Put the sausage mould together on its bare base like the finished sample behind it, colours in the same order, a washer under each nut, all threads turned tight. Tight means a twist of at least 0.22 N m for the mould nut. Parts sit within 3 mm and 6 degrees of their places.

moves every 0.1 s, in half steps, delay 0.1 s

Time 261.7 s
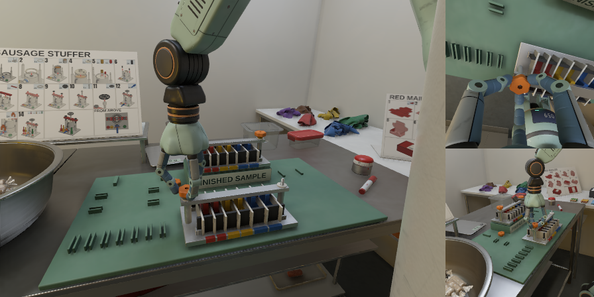C520 R480564354499600500599501486030t500478647i520512647m480511647e531443312

hold
hold
hold
Rt500506498i492496497m508495497
R500498503500490500500t500499500i499500500m501500500
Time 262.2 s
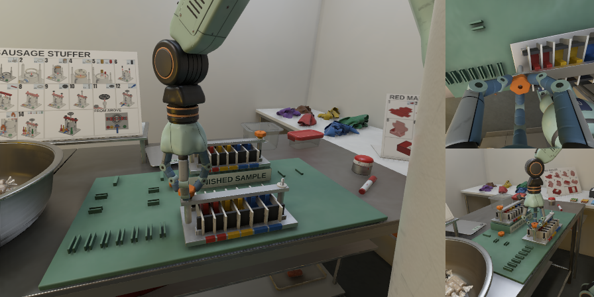C520 R479564354499600500590501457030t500478647i521512647m481512647e531443312

R500498503500450500500t500498500i502501500m498501500
R500500500500408500500t500496500i504501500m497502500
R500500500500388500500t500496500i504501500
R500500500500382500500
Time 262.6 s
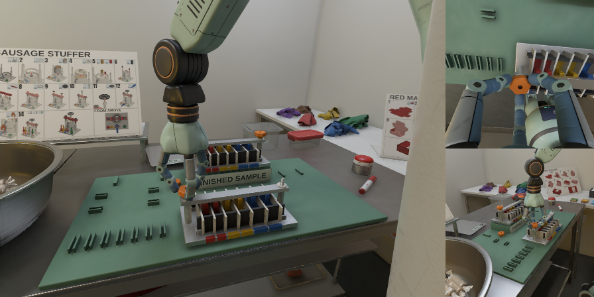C520 R479564354499600500600501492035t500475647i522513647m477513648e531443312

R500500500500382500500t500499500i500501500m499501500
R500500500500382500500i499500500m499501499
R500500500500382500500i499500499m500500499
R500500500500382500500
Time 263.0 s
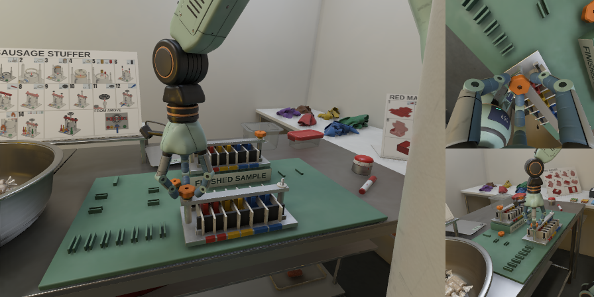C520 R479564354499600500569501572040t500473647i524514647m476514648e531443312

R500500500500382500500
R500500500500382500500
R500500500500382500500
R500500500500382500500
